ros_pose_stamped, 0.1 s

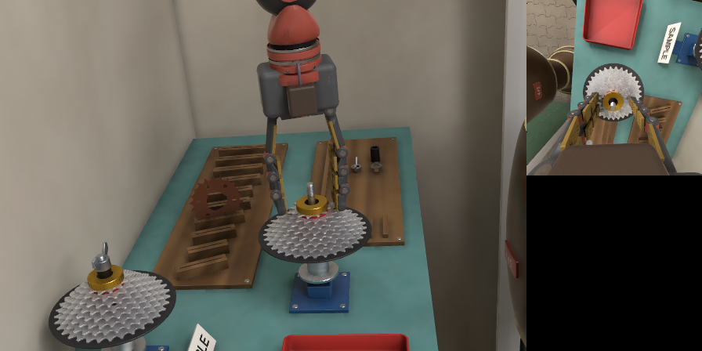R 474 40 147, 0 0 -100, 99 13 0, 62. Base. Camera 446 867 577, 9 -90 -43, -99 -4 -12
pose: {position: {x: 0.4740, y: 0.0398, z: 0.1471}, orientation: {x: -0.660, y: -0.751, z: 0.003, w: 0.001}}
gripper: {position: 0.0619}
base: {forward: 0.0000, left: 0.0000, turn_left: 0.000}

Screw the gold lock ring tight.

pose: {position: {x: 0.4734, y: 0.0391, z: 0.1462}, orientation: {x: -0.660, y: -0.751, z: 0.003, w: 0.001}}
gripper: {position: 0.0219}
